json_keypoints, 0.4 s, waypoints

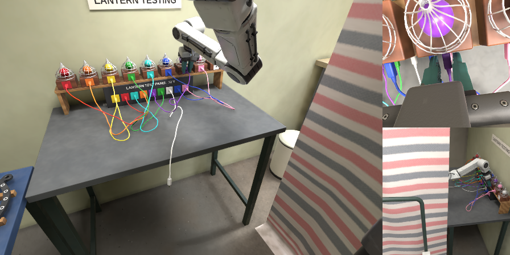R 920 -190 975, 38 1 -93, 0 -100 0, 22. Base. Camera -33 187 1309, 76 -33 -56, -39 -92 1
{"arm": {"points": [874.4, -190.6, 1085.9, 919.9, -169.1, 974.9, 920.0, -210.9, 974.7]}, "base": [0.0, 0.0, 0.000]}

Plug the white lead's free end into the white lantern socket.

{"arm": {"points": [833.4, -182.0, 1117.3, 877.7, -156.9, 1006.6, 881.1, -198.6, 1006.5]}, "base": [-0.4, 0.0, -0.001]}
